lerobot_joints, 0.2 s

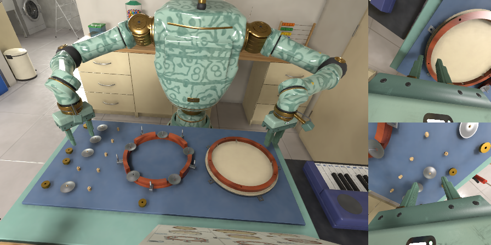R joints 59 65 -48 103 114 -118 18, 479 -395 98, 0 0 -100, 79 -62 0, 56. L joints 76 65 -73 121 113 -110 115, 430 296 97, 0 1 -100, 42 -91 0, 32. Torso joints 254. Base. Camera 991 -29 603, -78 -1 -62, -5 100 5
{"right_j1.pos": 58.9, "right_j2.pos": 65.1, "right_j3.pos": -47.9, "right_j4.pos": 102.6, "right_j5.pos": 113.8, "right_j6.pos": -117.7, "right_j7.pos": 18.2, "right_grip.pos": 51, "left_j1.pos": 75.8, "left_j2.pos": 64.6, "left_j3.pos": -73.0, "left_j4.pos": 120.5, "left_j5.pos": 112.7, "left_j6.pos": -109.8, "left_j7.pos": 114.8, "left_grip.pos": 29, "t1.pos": 254.2, "forward.pos": 0.0, "left.pos": 0.0, "turn_left.pos": 0.0}

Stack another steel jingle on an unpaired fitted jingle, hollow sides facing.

{"right_j1.pos": 56.8, "right_j2.pos": 64.3, "right_j3.pos": -47.7, "right_j4.pos": 101.6, "right_j5.pos": 110.9, "right_j6.pos": -115.3, "right_j7.pos": 16.2, "right_grip.pos": 51, "left_j1.pos": 75.8, "left_j2.pos": 64.5, "left_j3.pos": -73.0, "left_j4.pos": 120.5, "left_j5.pos": 112.8, "left_j6.pos": -109.9, "left_j7.pos": 114.8, "left_grip.pos": 29, "t1.pos": 254.2, "forward.pos": 0.1, "left.pos": 0.0, "turn_left.pos": 0.0}
